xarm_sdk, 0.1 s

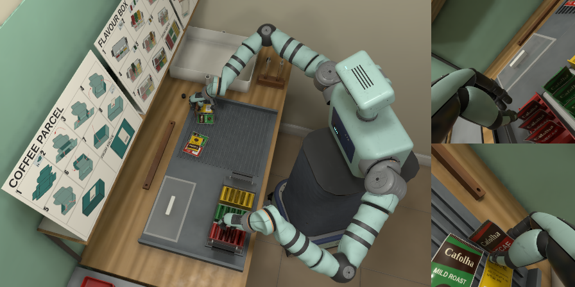R 607 -393 35, 0 0 -100, 88 -47 0, 1, tips 13 30 105, 18 43 106, 4 45 106. L 616 208 147, 11 -2 -99, -88 47 -11, 11, tips 12 -28 105, 17 -52 106, 3 -51 106. Base. Camera 781 581 1343, -14 -50 -85, -97 23 2
right.set_servo_cartesian([606.9, -393.5, 34.6, 179.9, 0.0, 61.8])
right.set_gripper_position(12)
right.move_thumb(12.8, 30.1, 105.4)
right.move_index(17.8, 43.0, 105.8)
right.move_middle(3.7, 44.7, 106.2)
left.set_servo_cartesian([615.6, 208.3, 146.6, -173.9, 2.2, -117.9])
left.set_gripper_position(117)
left.move_thumb(12.3, -27.6, 104.6)
left.move_index(17.1, -52.2, 106.1)
left.move_middle(3.4, -50.6, 105.8)
base.move(0.0, 0.0, 0.0)

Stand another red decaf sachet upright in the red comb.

right.set_servo_cartesian([606.9, -393.7, 34.6, 179.9, 0.0, 61.8])
right.set_gripper_position(0)
right.move_thumb(13.8, 41.6, 100.9)
right.move_index(16.8, 35.6, 102.8)
right.move_middle(3.7, 42.4, 103.6)
left.set_servo_cartesian([615.9, 208.6, 168.8, -173.9, 2.1, -117.9])
left.set_gripper_position(109)
left.move_thumb(12.6, -28.0, 104.6)
left.move_index(17.1, -50.7, 106.0)
left.move_middle(3.4, -50.4, 105.8)
base.move(0.0, -0.1, 0.0)
